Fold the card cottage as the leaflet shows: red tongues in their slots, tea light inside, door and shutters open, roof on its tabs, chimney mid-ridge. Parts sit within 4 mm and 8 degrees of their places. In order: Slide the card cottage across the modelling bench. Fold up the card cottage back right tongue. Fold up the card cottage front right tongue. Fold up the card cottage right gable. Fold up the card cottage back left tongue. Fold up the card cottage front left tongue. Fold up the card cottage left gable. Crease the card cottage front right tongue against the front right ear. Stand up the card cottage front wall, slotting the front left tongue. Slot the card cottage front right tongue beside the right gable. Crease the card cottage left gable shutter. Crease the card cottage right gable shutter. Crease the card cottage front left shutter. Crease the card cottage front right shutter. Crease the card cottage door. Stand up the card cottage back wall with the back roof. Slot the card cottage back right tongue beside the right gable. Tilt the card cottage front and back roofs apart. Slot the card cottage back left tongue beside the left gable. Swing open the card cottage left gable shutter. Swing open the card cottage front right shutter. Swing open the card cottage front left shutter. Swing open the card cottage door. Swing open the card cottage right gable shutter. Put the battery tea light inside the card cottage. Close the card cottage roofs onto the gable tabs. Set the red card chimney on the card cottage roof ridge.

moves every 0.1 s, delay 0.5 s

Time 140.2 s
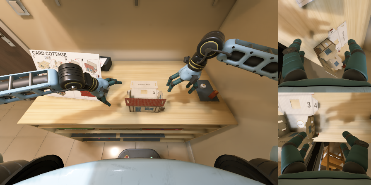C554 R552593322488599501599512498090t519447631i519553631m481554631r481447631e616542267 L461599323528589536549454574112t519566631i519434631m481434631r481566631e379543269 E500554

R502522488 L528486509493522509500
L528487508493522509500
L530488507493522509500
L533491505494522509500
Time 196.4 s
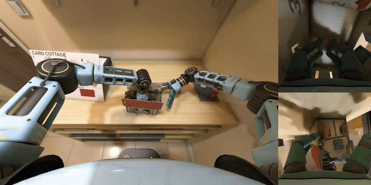C554 R529620331419548466530485406093t518483628i519592615m481592615r481452631e601561285 L501632324500600498502498400021t513525637i519488631m481488631r481512631e432553303 E500554

R506509509511502496500
R506510515504504500500
R506509516499504502500t500502499
R503506511t501503499
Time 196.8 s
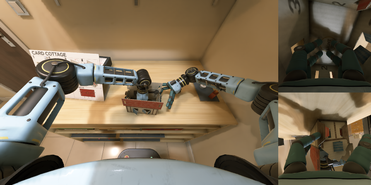C554 R529621330420553471529492405093t518483629i519592615m481592615r481452631e603559283 L502632324500600498502498400022t513525637i519487631m481488631r481512631e432553303 E500554

hold
R500500502500501500500
hold
R499499499500500500500 L499500499500500500500
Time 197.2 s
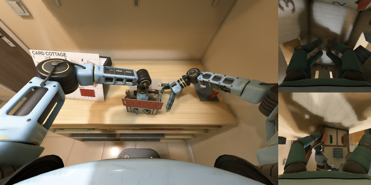C554 R532624334423561481527505404092t518484628i519592615m481592615r481452631e605559282 L502632325500600498502498400022t513525637i519487631m481488631r481512631e432553303 E500554

hold
hold
hold
hold
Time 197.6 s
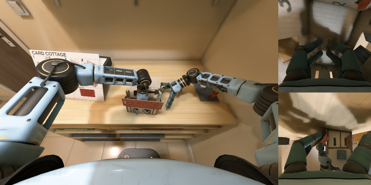C554 R533625336422559482525503403089t519487628i519592615m481592615r481452631e604560283 L502632325500600498502498400021t513525637i519487631m481488631r481512631e432553303 E500554

R501501503498503501500r500500501
R502502508496507501500r500499501
R503502511494510502500
R502502513494511502500 L499500499501500500500
R502501513493512501500r500501500
R502501512493512500500 L499499499
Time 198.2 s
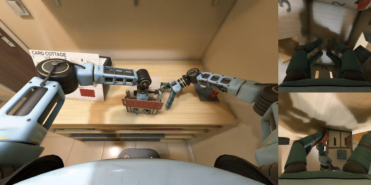C554 R532625336422559481525503403089t519487628i519592615m481592615r481452631e604560282 L502632324500600498502498400021t513524637i519487631m481488631r481512631e432553303 E500554

R501501509494509500500 L499497499
L498494498500501500500
R499500501499502500500 L494494496501504500500
R499499499 L490496493501508500500
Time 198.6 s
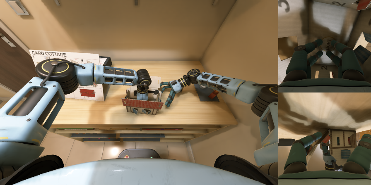C554 R533626339419557485517498401089t519487628i519592615m481592615r481451632e603561283 L502632324500600498502498400021t513524637i519487631m481488631r481512631e432553303 E500554

L488498492501510500500
L488500492501510500500
L491500494501507500500
hold
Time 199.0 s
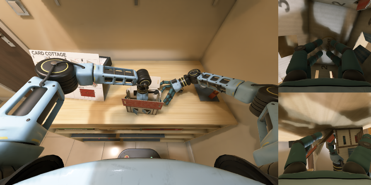C554 R534627343417556490506491401089t519487628i519592615m481592615r481451631e602562283 L501631324500600499501499400020t513523637i519487631m481488631r481512631e431552303 E500554

hold
hold
hold
hold
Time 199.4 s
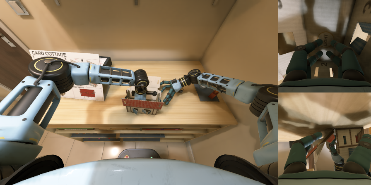C554 R534627343417556490506491401089t519487628i519592615m481592615r481452631e603562283 L498630322500600500492500400020t513523637i519487631m481488631r481512631e428551302 E500554

hold
R499498498
R499497497
hold
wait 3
